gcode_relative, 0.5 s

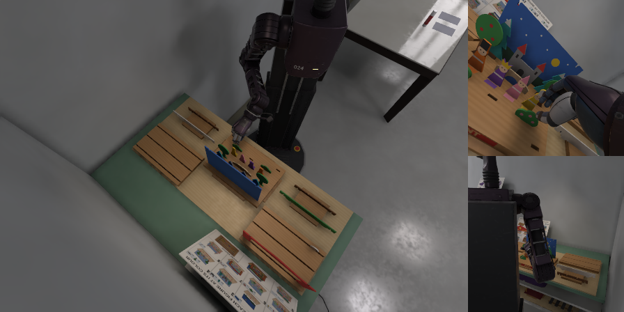R 303 -227 960, 24 -17 -96, 81 -51 29, 15, tips 12 25 104, 20 53 106, 5 53 105, -9 34 52, -19 33 47. Base. Camera 846 -173 1953, -42 -6 -90, -14 99 0

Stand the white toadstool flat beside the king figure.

G91 G1 X-4.9 Y3.6 Z7.8 A0.0 B0.0 C0.0 S16.8
M100 (ring) 0.0 0.0 1.5
M100 (little) 0.2 -0.2 1.3
